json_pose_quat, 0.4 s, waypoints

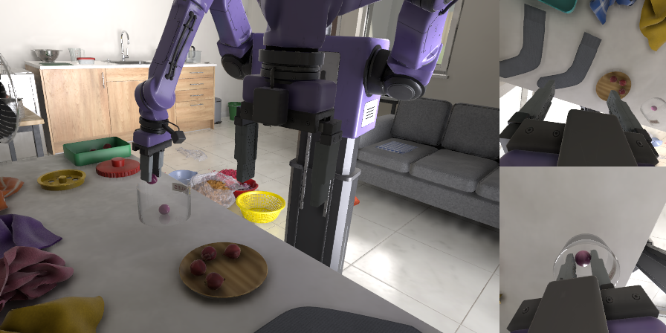R 429 -255 892, 2 -12 -99, -98 -20 0, 29. L 624 241 1074, 0 0 -100, 0 -100 0, 94. Base. Camera 963 430 1234, -77 -54 -35, -58 81 5
{"right": {"position": [0.429, -0.255, 0.892], "rotation": [0.041, 0.774, -0.630, 0.048], "gripper": 0.029}, "left": {"position": [0.624, 0.241, 1.074], "rotation": [0.000, 1.000, 0.000, 0.001], "gripper": 0.094}, "base": [0.000, 0.000, 0.000]}

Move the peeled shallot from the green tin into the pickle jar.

{"right": {"position": [0.429, -0.251, 0.817], "rotation": [0.036, 0.775, -0.629, 0.048], "gripper": 0.028}, "left": {"position": [0.625, 0.240, 1.074], "rotation": [0.000, 1.000, 0.000, 0.000]}}
